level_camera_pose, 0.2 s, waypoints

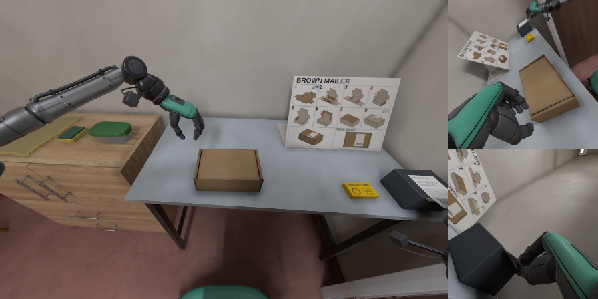R 628 388 187, 74 41 53, 14 -87 47, 0, tips 15 40 125, 21 54 126, 4 53 125, -13 48 122, -28 50 110. L -117 309 390, 0 100 -1, -100 0 -10, 26, tips 15 -26 124, 21 -67 125, 4 -67 126, -13 -68 121, -28 -70 109. Base. Head 0 34. Camera 470, 0 69 73, 100 0 0
R657597297574541553514413547000t500500500i500500500m500500500r500500500l500500500 L471577348500600499400500490026t500500500i500500500m500500500r500500500l500500500 B500500500 E500500

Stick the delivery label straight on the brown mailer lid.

R657596297574541553514413548000t501509497i500493497
